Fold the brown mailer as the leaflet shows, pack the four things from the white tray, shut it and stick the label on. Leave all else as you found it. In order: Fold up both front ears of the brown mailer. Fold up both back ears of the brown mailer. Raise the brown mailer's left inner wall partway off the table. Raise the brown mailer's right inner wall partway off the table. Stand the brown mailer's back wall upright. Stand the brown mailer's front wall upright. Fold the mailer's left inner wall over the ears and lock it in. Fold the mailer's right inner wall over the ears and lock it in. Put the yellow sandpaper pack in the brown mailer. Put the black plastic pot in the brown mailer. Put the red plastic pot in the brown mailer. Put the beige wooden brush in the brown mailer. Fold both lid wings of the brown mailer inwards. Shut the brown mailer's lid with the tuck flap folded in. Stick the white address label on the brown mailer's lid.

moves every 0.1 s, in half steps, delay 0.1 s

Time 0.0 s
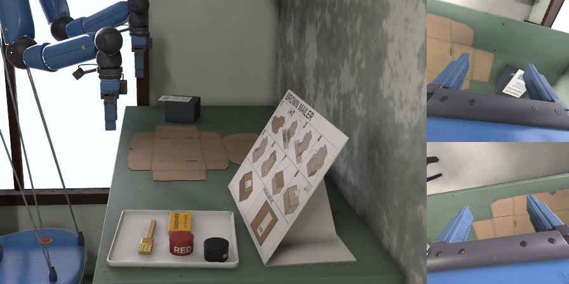C517 R431613659500600500489500599094e362569696 L439598765500600500488500599094e369564796

hold
B500498500
B501492501
B503483503
B504475505
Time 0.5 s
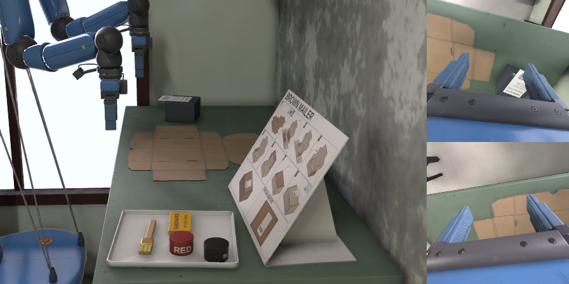C517 R432612656500600499488501599094e363569693 L439598763500600500488500599094e370564793

B505468506
B506461507
B507455508
B508450509
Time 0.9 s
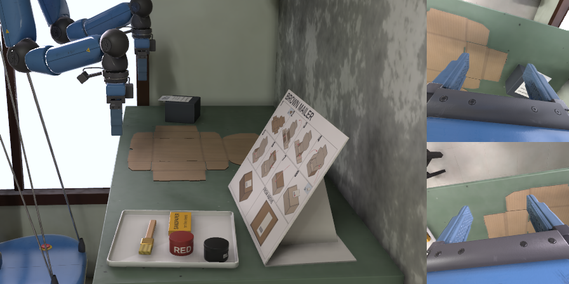C517 R438613644500600500486500599094e367569682 L443598751500600500486500599094e372564782

B508446510
B509444511
B509441511
B510440511
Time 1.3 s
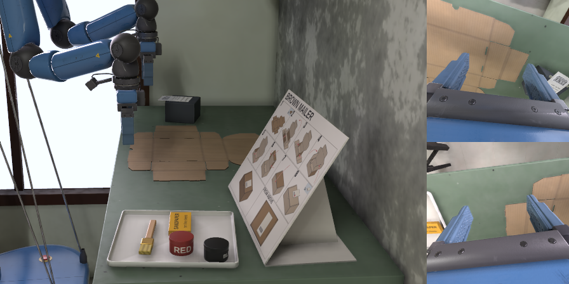C517 R449613621500600500483500599094e378569654 L451598728500600500483500598094e379564755

B510440511
B509442511
B509444511
B508447510
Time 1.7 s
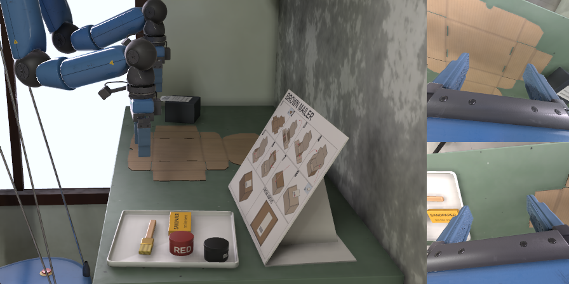C517 R461613600500600500480500598094e389569631 L459598707500600500479500598094e387564731

B507451509
B506456508
B506463507
B505470505
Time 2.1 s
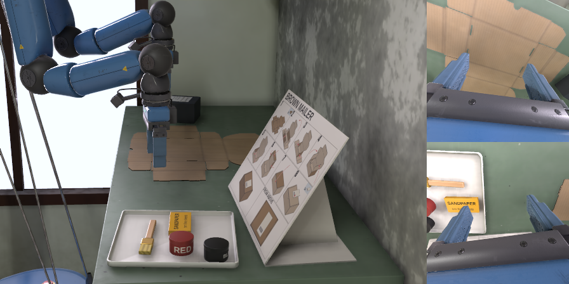C517 R469613585500600500477500597094e395569617 L465598692500600500477500597094e391564717

B504477504
B502485503
B501493502
hold
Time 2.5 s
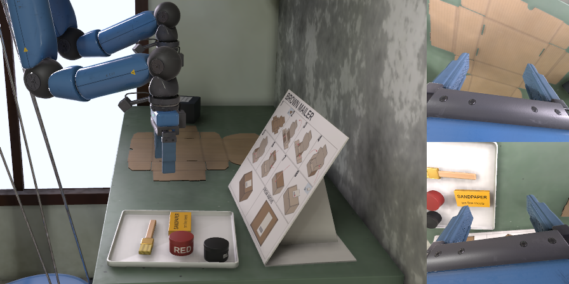C517 R474613578500600500476500597094e400569607 L468598685499600500476500597094e395564707

hold
hold
hold
hold
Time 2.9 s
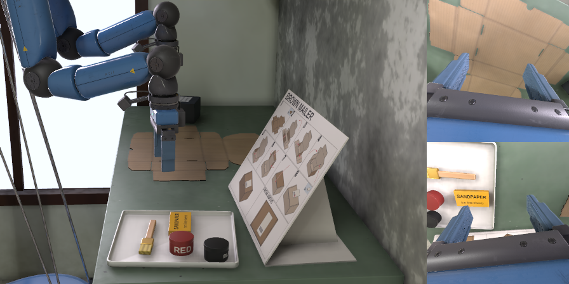C517 R474613579500600500476500597094e400569607 L468598686500600500476500597094e395564707

hold
hold
hold
hold
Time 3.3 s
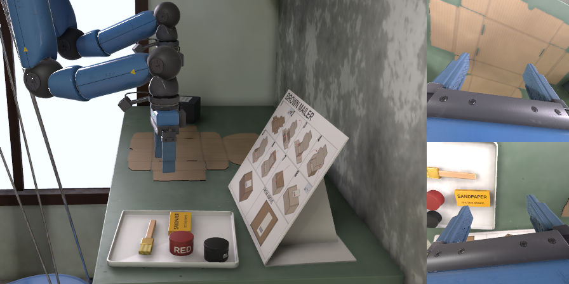C517 R474613579500600500476500597094e400569607 L468598686500600500476500597094e395564707

R487506543500502500500 L483518536500504500500
R475516587503506501500 L470538571497506499481
R468518604503506501500 L463544586497506499500
R468516604502506499481 L464544588497508499500
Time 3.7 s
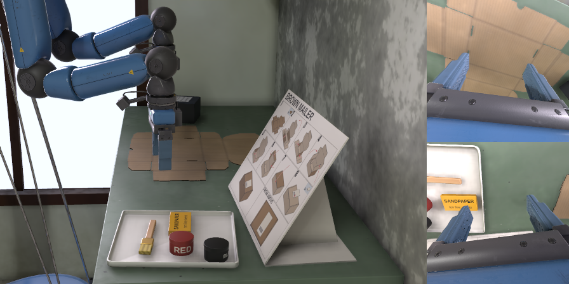C517 R470616594500600501479499598094e393570611 L463604698500600499479501598094e387567712

R469516601502506499500 L465544585497508499500
R471518600503506501500 L464544584497508499500
R472520599505506502500 L466544583499508498500
R472520599504506500500 L466544583499508498500
